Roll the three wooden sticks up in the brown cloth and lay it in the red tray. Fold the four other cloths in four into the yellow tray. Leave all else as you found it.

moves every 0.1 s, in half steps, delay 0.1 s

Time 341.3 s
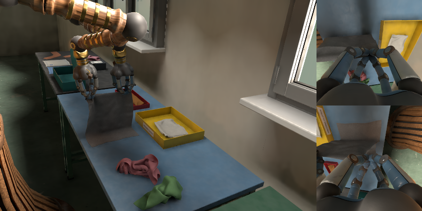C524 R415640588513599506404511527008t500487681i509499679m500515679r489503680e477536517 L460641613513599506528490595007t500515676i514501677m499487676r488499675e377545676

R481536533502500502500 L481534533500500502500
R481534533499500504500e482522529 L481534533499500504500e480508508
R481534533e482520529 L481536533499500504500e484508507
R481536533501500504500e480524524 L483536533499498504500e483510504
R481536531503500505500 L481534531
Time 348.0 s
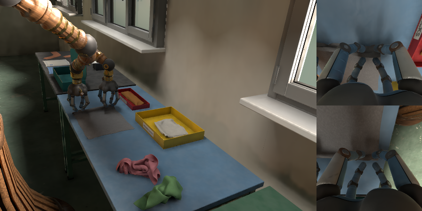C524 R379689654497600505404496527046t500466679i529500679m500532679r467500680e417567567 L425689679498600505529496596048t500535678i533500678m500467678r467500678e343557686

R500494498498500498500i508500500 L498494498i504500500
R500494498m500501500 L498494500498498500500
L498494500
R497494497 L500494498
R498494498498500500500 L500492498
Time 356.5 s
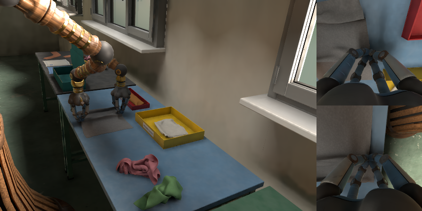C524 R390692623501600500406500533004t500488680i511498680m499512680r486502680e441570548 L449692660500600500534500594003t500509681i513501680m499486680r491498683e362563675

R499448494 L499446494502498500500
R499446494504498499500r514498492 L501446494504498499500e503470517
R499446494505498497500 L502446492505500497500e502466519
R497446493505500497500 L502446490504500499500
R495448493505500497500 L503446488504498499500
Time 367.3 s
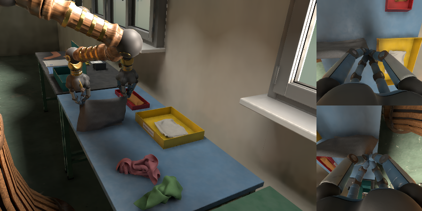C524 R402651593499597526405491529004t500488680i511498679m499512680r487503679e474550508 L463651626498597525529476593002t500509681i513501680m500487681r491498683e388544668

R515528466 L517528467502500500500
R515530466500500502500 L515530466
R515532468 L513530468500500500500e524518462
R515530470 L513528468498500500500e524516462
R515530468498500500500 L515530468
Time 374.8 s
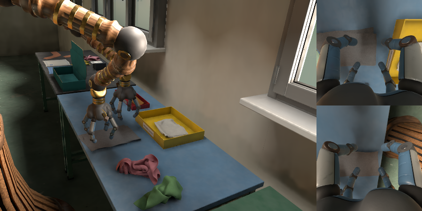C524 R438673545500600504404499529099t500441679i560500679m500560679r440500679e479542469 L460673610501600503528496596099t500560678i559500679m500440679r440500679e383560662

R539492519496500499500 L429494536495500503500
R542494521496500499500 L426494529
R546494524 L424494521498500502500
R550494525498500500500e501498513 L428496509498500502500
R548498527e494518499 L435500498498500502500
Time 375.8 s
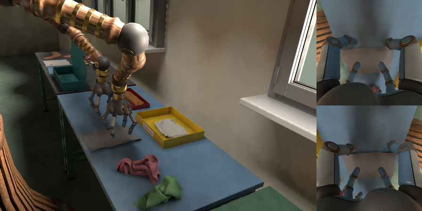C524 R460672557500600500404500528099t500441679i560500679m500560679r440500679e480540475 L428672616500600500528500596099t500560678i559500679m500440679r440500679e356560680

hold
hold
hold
hold
R498500498 L500500500
hold
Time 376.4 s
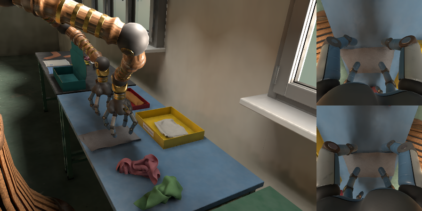C524 R461672557500600501404500529099t500441679i560500679m500560679r440500679e481540475 L428672616500600500528500596099t500560678i559500679m500440679r440500679e356560680

hold
R498500500
hold
L498500500
R498508500e501510506 L498510500e508506500
R498524498e501528506 L498526498e508522500
R498540498e499542504 L498538500e504540499
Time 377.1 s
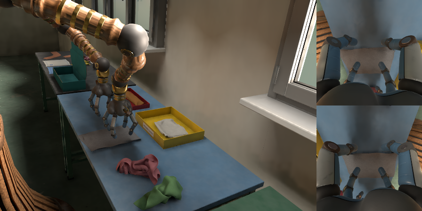C524 R461674557500600501404500529099t500441679i560500679m500560679r440500679e481541475 L428674616500600500528500596099t500560678i559500679m500440679r440500679e357561680

R498548500e499550506 L500546500e501546496
R498548500e497550505 L500550500e503546495
R498542500e499544506 L498544500e503542497
R498532498e501538504 L496532499e502538500
R498518498e502526500 L496518499e502528502
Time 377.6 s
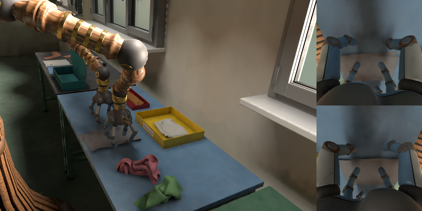C524 R461687557500600501404500528099t500441679i560500679m500560679r440500679e480553476 L428687616500600500528500596099t500560678i559500679m500440679r440500679e357573679

L498504500
hold
hold
hold
hold
R498506500 L497506495
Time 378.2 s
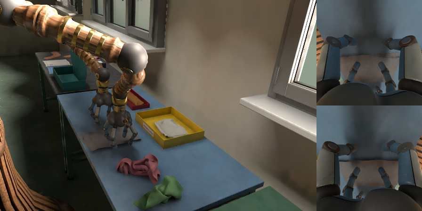C524 R461689557500600501404500529099t500441679i560500679m500560679r440500679e480556475 L428688616500600500528500596099t500560678i559500679m500440679r440500679e357576680

R498514500498498500500 L496516491500498500500
R498522500498496500500 L493524486500496500500
R500526500500494500500 L492526482500496498500
R500526500 L493526484500496498500
R498522502500496500500 L493522486500496500500
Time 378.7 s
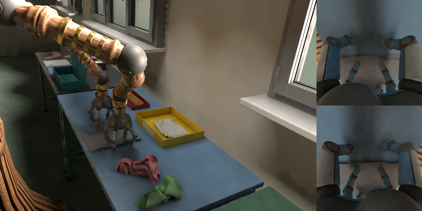C524 R461694557500600500403500526099t500441679i560500679m500560679r440500679e480559477 L427693614500600500526500597099t500560678i559500679m500440679r440500679e357580677

R498516502 L494516489
R498510500500498500500 L497512493
L497506495500498498500
hold
L498498498500500500500
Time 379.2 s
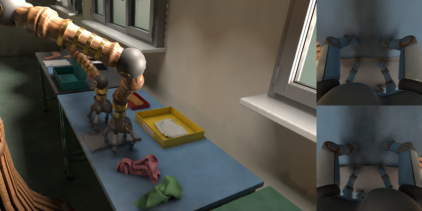C524 R461698558500600500403500523099t500441679i560500679m500560679r440500679e479562479 L427698611500600500523500597099t500560678i559500679m500440679r440500679e357583675

hold
hold
R498502500 L498502500
R498504500 L498506500
R498504500 L498506500
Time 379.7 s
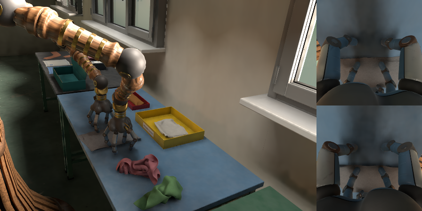C524 R461698558500600500403500523099t500441679i560500679m500560679r440500679e479562479 L427698611500600500523500597099t500560678i559500679m500440679r440500679e357583675

hold
hold
Lm500499501
R498504498
Rr499500500 Lm499499501
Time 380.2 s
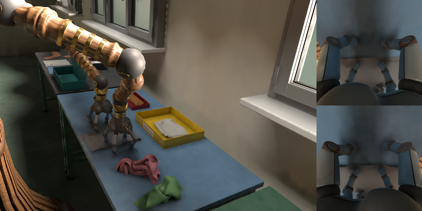C524 R461698558499600500403499524099t500441679i560500679m501559679r441500679e479562479 L427698611501600499524501597099t500560678i560500679m500441678r440500678e356583675

Rm499501500
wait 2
R498502500t500505500i495500500m499496500r504500500 Lt500496500i495500500m500504500r504500500
R496502501 L498504498
R495502503t500505500i495500500r504500500 L499504496t500496500i495500500m500505500r504500500
R495502503t500505500i495500500m500496500r504500500 L501504496t500496500i495500500m499504500r504499500
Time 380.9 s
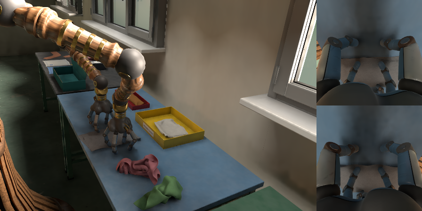C524 R460698558499600500403499523092t500445679i556500679m500557678r443499678e479562479 L427698611501600499524501597093t500556678i556500679m501443678r443501678e357583675

R495502503t500505500i495500500m500496500r504501500 L501504496t500496500i495500500m499504500r504499500
R495502503t500505500i495500500m500496501r504501501 L499504496t500496501i495500500m499504501r504499501
R495502503t500505500i495500500m499496501r504501501 L499504496t500496501i495500500m499504501r504499501
R493502503t500505500i495500500m499496500r504501500 L501504496t500495500i495500500m499504501r504499501
R493504503t500505500i495500500m499495500r505501500 L501504496t500494500i495500500m499505500r505499500
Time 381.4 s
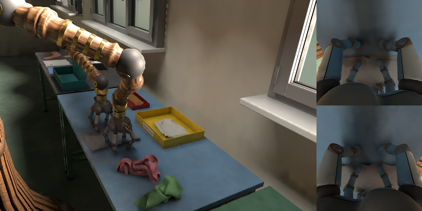C524 R460698559499600500403499524079t500453679i549500679m501552679r449499679e478563479 L428698610501600499523501597081t500550679i549500679m501449679r448501679e357584674

R495504503t500505500i495500500m499495500r505501500 L501506496t500494500i495500500m499505500r505499500
R495502503t500505500i495500500r504501500 L501506496t500495500i495500500m499504500r505499500
R493502503t500505500i495500500m499496500r504500500 L501504496t500494500i495500500m499504501r504499501
R493502505t500505500i495500500m499496500r504500500 L499504496t500494500i495500500m499504501r504499501
R493502505t500505500i495500500r504500500 L499504496t500495500i495500500m499504501r504499501
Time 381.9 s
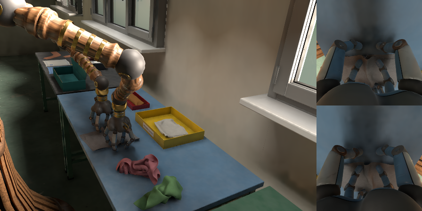C524 R459698560499600500403499524065t500461679i541500679m501545678r455499678e478563480 L429698608501600499523501597065t500541679i541500679m501456678r456501679e359584673

R493502503t500505500i495500500m499497501r504501501 L500504498t500494500i495500500m499504500r505499500
R495502503t500505500i495500500m499497501r504501501 L500504498t500494500i495500500m499504500r505499500
R495502505t500505500i495500500m499497501r504501501 L501504496t500494500i495500500m499504500r505499500
R493502503t500505500i495500500m499496500r505501500 L501504496t500494500i495500500m499504501r504499501
R493504503t500505500i495500500m499496500r505501500 L501504496t500494500i495500500m499503501r504499501
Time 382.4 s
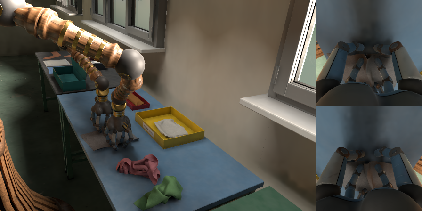C524 R458698561500600500403500524051t500469679i534500679m501539678r462499679e478563482 L429698607500600499523501597049t500532679i534500679m501463678r463501678e359585673

R493504503t500505500i495500500m500496500r505501500 L501504496t500494500i495500500m499504501r504499501
R493502503498500500500t500505500i495500500m500497501r504501501 L501504496t500494500i495500500m499504501r504499501
R495502503t500505500i495500500m500497501r504501501 L499504496t500494500i495500500m499504501r505499501
R495504503t500505500i495500500m499497501r504501500 L499504496t500494500i495500500m499505500r505499500
R494504501t500505500i495500500m499496500r505501500 L501504496t500494500i494500500m498505500r505499500
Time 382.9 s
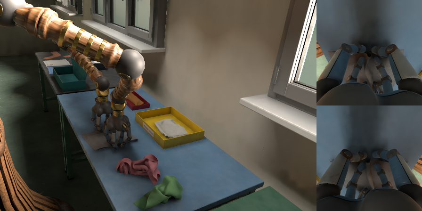C524 R458698563500600500403500524037t500477679i527500679m501533678r470499679e478564483 L430698606501600499524501597033t500522679i527500679m502469679r471501679e360585672

R496504501t500505500i495500500m499496500r504501500 Lt500494500i494500500m498505500r505499500
R495504503t500505500i494500500m499496501r504500501 L500504498t500494499i494500499m498504500r505499500
R495504503t500505500i494500500m499497501r504500501 L501504496t500494499i494500499m499505500r505499500
R495504503t500505500i494500500m499497501r504500501 L499504496t500494500i494500500m499504500r505499500
R493504503t500505500i494500500m499496501r505501500 L499504496t500495500m499504500r504499500
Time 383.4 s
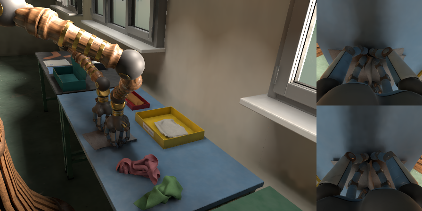C524 R457698564500600500403500524022t500485679i519500679m501526678r477499679e478564484 L431698605500600499524500597016t500513679i518500679m501477678r478501678e361585671

Rt500505500i494500500m499496501r505501500 L499504496t500495500i495500500m499504500r504499500
R496504501t500505500i494500500m499496501r505501500 L499506496t500494499i494500499m499504500r505499500
Rt500506499i494500499m498495500r505501500 L498506498t500493499i494500499m499504500
Rt500507499i493500499m498495500r506501500 Lt500496499i494500499m499505500r505499500
Rt500508500i491500500m498494500r501501499 Lt500498498i493500499m499501500r506500500
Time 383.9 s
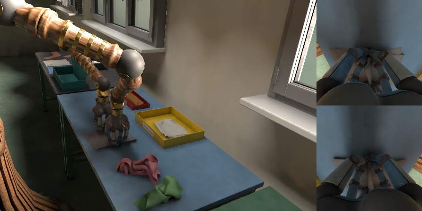C524 R456698565500600500403500524011t500490680i512501680m502521679r481499680e478565485 L431698604501600500523500597008t500508681i513500680m501480679r483500679e362585671

Rt500508499i491499500m499495500 L498506500t500499498i498500499r504500500
R498506500i490498498m499494499 Lt500492496i494500496m499506497r505500497
R496506499t500507497m500493499 L496506499t500488495i489500493m499511495r509500494
Ri492498497m500493499 Lt500487494i486500492m499514493r511500493
R497506497m500493499 Lt500488494
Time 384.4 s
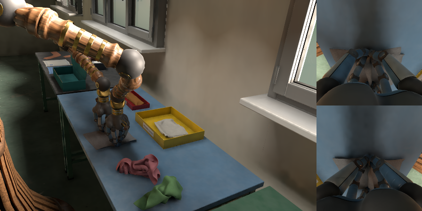C524 R456697565500600499403500524004t500491683i509502683m500515680r481499679e478564485 L431698604500600500523500597006t500507680i511499679m501481679r485500679e362585671

Ri493498497m500496498r501501500
Rt500512495i488498494m500491495r507501497
Rt500515492i483498491m500487492r511501494
Rt500516492i481498490m500485491r512501493
Rt500516492
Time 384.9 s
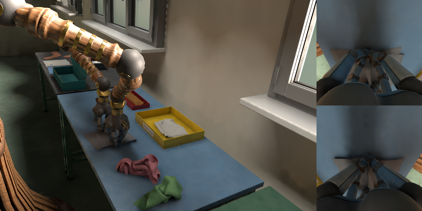C524 R456698564500600499403500524003t500492683i508503683m500514680r484498678e478564485 L431698604500600500523500597005t500506680i511498679m501481679r486499678e362585671

R498502500r510502495 L496502499
R498496500 L496496499
R498488500 L498488500
R498478498r508502496 L498478502
R497472497 L496472501
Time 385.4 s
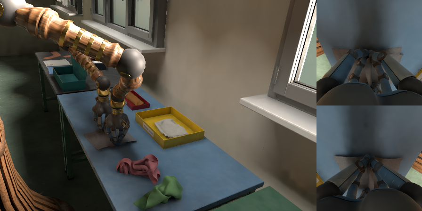C524 R456696564500600499403500524002t500492683i508503683m499514680r486498677e478563484 L431696604500600500523500597003t500505680i511497679m500482679r486500678e362585671

R496470499 L496470499502500500500
R498472500 L496472499
R500476498 L498476500
R498480498502500500500 L498480500
R498486498 L498484502
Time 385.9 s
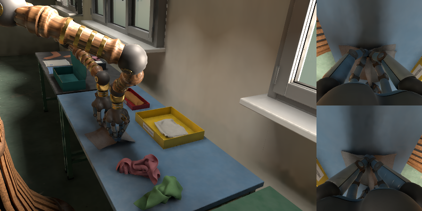C524 R456688564500600500403500523002t500492683i508503683m499514680r486498677e480559482 L431689604500600500523500597003t500505680i511497679m500482679r487500678e362582673

R498490500 L498488502
hold
R498498500
hold
L498500498
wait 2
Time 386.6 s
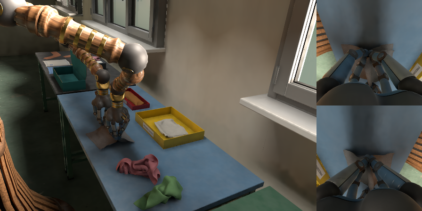C524 R456687564500600500403500524002t500492683i508503683m499514680r486498677e480558481 L431687605500600500523500597003t500505680i511497679m500482679r487500678e362581674

R497482497501500496500 L496482499503500497500
R497464497504500491500 L496466499504500493500
R497450495507500487500 L496450499507500487500
R495440495507500485500e510466484 L494438499509500486500
R499432496507500485500e509464488 L496432499509502486500
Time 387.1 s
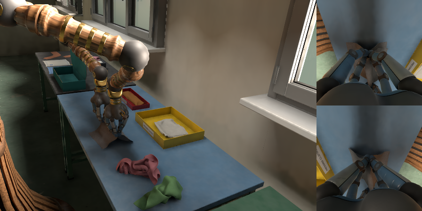C524 R456680564505600503403505524002t500492683i508503683m499514680r486498677e481554478 L430680605506600504523495597003t500505680i511497679m500482679r487500678e361578677

R498430500507502485500e510462484 L500430500507502485500
R502434500507502485500 L503434503507502485500
R504440501507502487500 L507440506509502488500
R509450504506502489500 L515450507508502490500
R519460506506502491500 L523458509506500491500
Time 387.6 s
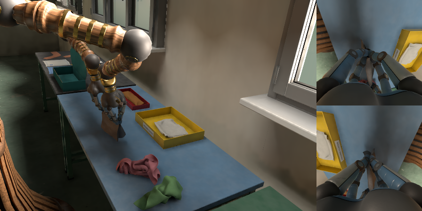C524 R457661564519598511405516526002t500492683i508503683m499514680r486498677e484544473 L432661606520597511523484596003t500505680i511497679m500483679r486500678e360571681

R534466511504502493500 L536464514504500493500
R545468518504500493500m501485492 L549468521503502495500
R555470522504500493500 L558472525503502495500
R562474524504502493500 L564476526504500493500
R562480526506502493500 L566480526506500493500
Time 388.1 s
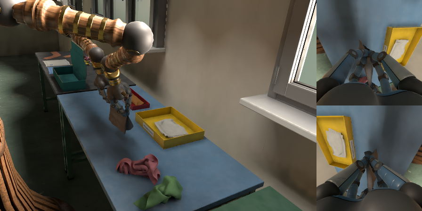C524 R469652568527595514406522527002t500492683i508503683m499514680r486498677e485538472 L444652611526595515523479595003t500505680i511497679m500483678r486500678e364565682

R560486523504500493500 L564484526506502493500e528480494
R559490521503500495500 L560490523504502493500e524484493
R557496522503500495500 L559496523e522490492
R555498522503500495500e503496515 L556498524501500494500e523494489
R555498522503500497500e503492517 L557498522503500495500
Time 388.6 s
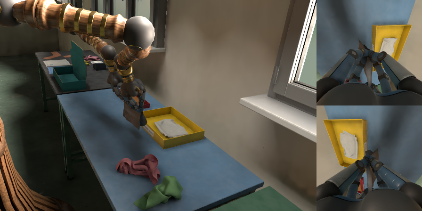C524 R486648575532593517408526529002t500492683i508503683m499514680r486498677e485534473 L462649618531593518523475594003t500505680i511497679m500483678r486500678e371560680

R555498520503502497500 L557498522503500495500
R557498520503502497500 L557498522
R559498521503500497500 L559498523501502496500
R557496522503500497500 L559498521501502494500
R557496522503500495500 L557498520503500495500
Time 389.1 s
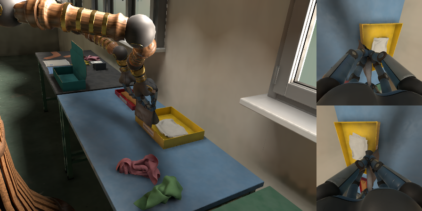C524 R503649582534592519409528530002t500492683i508503683m499514680r486498677e486533477 L479648625534592519523472593003t500505680i511497679m500483678r486500678e378559677

R557498522 L557498522503500495500
R559500521503500497500e500504527 L559498523e531492478
R559498523503502495500e500504529 L559498523501502496500
R557496522e500506531 L559498523503500495500
R557498522503500497500 L557498522503500495500
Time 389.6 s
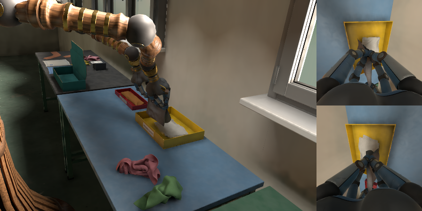C524 R521649588538590520410530531002t500492683i508503683m499514680r486498677e486534483 L497649631537591521522470593003t500505680i511497679m500483678r486500678e386557672

R557496522503500495500 L556496524
R555498522 L556498524501500494500
R556500524503500497500 L554500524
R556502526503500497500e495518544 L554504526503500497500
R554506524503500495500e494520546 L554508526503500497500
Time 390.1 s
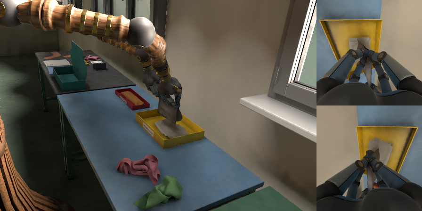C524 R537649595540589522411532532002t500492683i508503683m499514680r486498677e485537490 L514649638540589522521468592003t500505680i511497679m500483678r486500678e394557664

R554510526e492528549 L554510526503502495500
R554514526503500497500e489534553 L554512526
R554512526501500494500 L552512525501500494500
R546512524 L546512524
R539510521503500497500 L538512522503500497500
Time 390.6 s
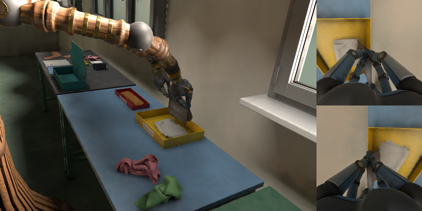C524 R554652603542588523412534532002t500492683i508503683m499514680r486498677e483542502 L530652646542588523521466592003t500505680i511497679m500483678r486500678e403558653

R528506514 L529508516503500497500
R516504510 L517504508
R507500504 L505500503
hold
hold
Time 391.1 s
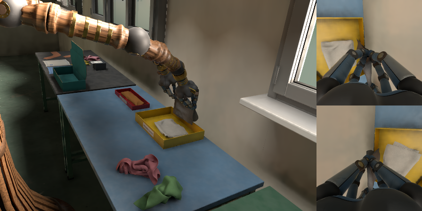C524 R562655607543587524412534533002t500492683i508503683m499514680r486498677e480548510 L538655650543587524520465591003t500505680i511497679m500483678r486500678e408560644

R496496501500500498500 L494496499500500498500
hold
L496498501
hold
hold
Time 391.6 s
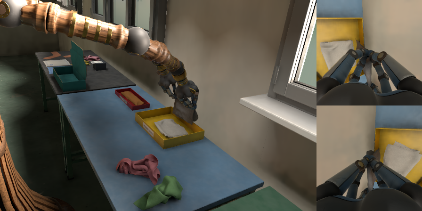C524 R562655607544587524412535533002t500492683i508503683m499514680r486498677e480548509 L538655650544586524520464591003t500505680i511497679m500483678r486500678e408560644

R494496499 L494496499
L492496498
hold
hold
hold
